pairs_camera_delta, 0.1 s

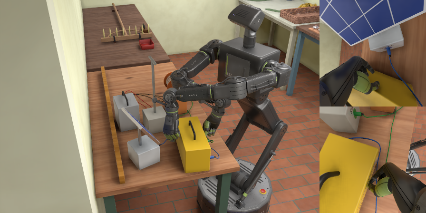R 225 168 1633, -33 93 -17, -9 15 98, 0, tips 16 40 123, 17 52 123, 6 44 68, -10 41 61, -22 40 55. L 76 147 1563, 41 59 69, 43 -80 43, 16, tips 16 -25 124, 15 -68 125, 6 -44 75, -10 -40 66, -21 -39 60. Base. Camera 1891, -3 -85 -53

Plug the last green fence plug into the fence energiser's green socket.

R: position x=-2 y=+0 z=+1 rotation rx=+0.1 ry=+0.0 rz=+0.2 thumb thumb_x=-1 thumb_y=-1 thumb_z=+0 index index_x=-1 index_y=+2 index_z=+0 middle middle_x=+0 middle_y=-1 middle_z=+1 ring ring_x=-1 ring_y=+0 ring_z=+1 little little_x=+0 little_y=+0 little_z=+0 | L: position x=-6 y=+1 z=-1 rotation rx=+0.1 ry=+0.4 rz=+0.0 grip=+9 thumb thumb_x=-9 thumb_y=+9 thumb_z=+0 index index_x=+0 index_y=+0 index_z=+0 middle middle_x=+0 middle_y=+1 middle_z=+0 ring ring_x=+0 ring_y=+0 ring_z=+1 little little_x=+1 little_y=+0 little_z=+0 | base forward=+0 left=+0 turn_left=+0.0
